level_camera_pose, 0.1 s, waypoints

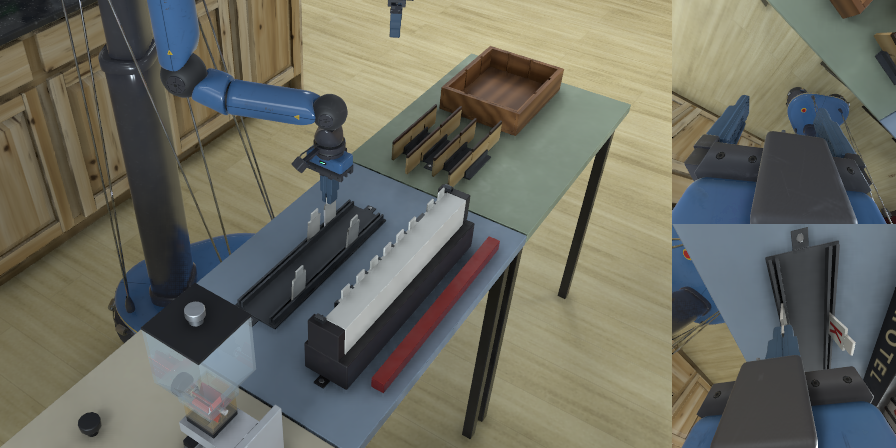R -10 1110 1385, 0 100 0, 81 0 -58, 3. L 171 1000 2015, 0 100 0, -11 0 -99, 94. Base. Camera 1202, 0 65 76, 100 0 0
R498777596500600500581500442003 L543750754500600500489500401094 B500500500

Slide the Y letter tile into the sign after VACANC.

R498760596500600500582500443000
